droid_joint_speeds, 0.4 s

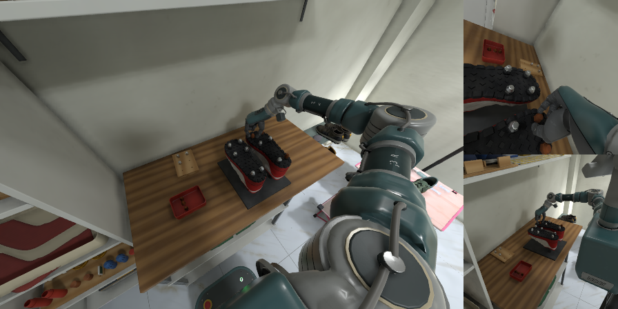R joints 86 75 -97 79 -57 56 121, 538 -399 192, -1 1 -100, 64 77 0, 10, tips 15 28 125, 15 64 126, 6 43 74, -10 40 66, -21 39 59. Torso joints 722. Base. Head -30 49. Camera 120 -45 680, 57 -33 -76, -50 -87 0

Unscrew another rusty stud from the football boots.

[-0.01, -0.03, 0.02, -0.06, 0.05, 0.08, -0.12, 0.98, -0.003, 0.010, 0.001, 0.001, -0.008, 0.001, 0.000, 0.000, 0.000, 0.000, 0.000, 0.000, 0.000, 0.000, 0.000, 0.000, 0.000, 0.000, 0.000, 0.00, 0.00]
